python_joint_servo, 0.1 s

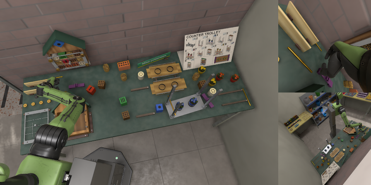R joints 5 41 76 -73 51, 409 -575 92, -27 -18 -95, 53 -85 1, 8, tips 18 30 106, 18 64 107, 7 43 74, -9 40 66. Torso joints 802. Base. Camera -318 -123 1381, 8 -37 -92, -98 -21 -1
arm.servo_j([0.082, 0.717, 1.321, -1.274, 0.886])
arm.gripper.move(0.008)
arm.move_thumb(0.018, 0.030, 0.106)
arm.move_index(0.018, 0.064, 0.107)
arm.move_middle(0.007, 0.043, 0.074)
arm.move_ring(-0.009, 0.040, 0.066)
torso.move(0.802)
base.move(0.000, 0.000, 0.000)

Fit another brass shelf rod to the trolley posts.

arm.servo_j([0.066, 0.699, 1.319, -1.201, 1.034])
arm.move_thumb(0.017, 0.030, 0.106)
arm.move_index(0.018, 0.063, 0.107)
